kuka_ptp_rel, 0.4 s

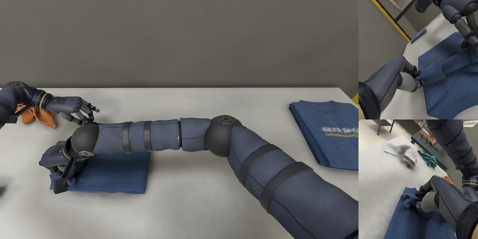R joints 70 -18 -92 75 60 -42 15, 354 350 871, 1 20 -98, 10 98 20, 4, tips 15 32 124, 22 51 126, 4 51 127, -13 49 123, -28 87 110. L joints 58 54 -57 56 130 -88 -95, 549 350 875, 1 -37 -93, -4 93 -37, 2, tips 15 -35 125, 22 -53 126, 1 -52 126, -12 -48 122, -27 -88 110. Torso joints 655. Base. Head 0 48. Camera 129 1 1365, 67 0 -74, 0 -100 0

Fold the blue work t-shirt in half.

R: PTP_REL {A1 -0.88, A2 -0.75, A3 -0.54, A4 -1.51, A5 -0.60, A6 0.89, A7 -0.66}
R: GRIP(0.0)
L: PTP_REL {A1 -0.45, A2 -0.62, A3 0.12, A4 -1.96, A5 0.05, A6 -0.81, A7 -1.55}
L: GRIP(0.0)
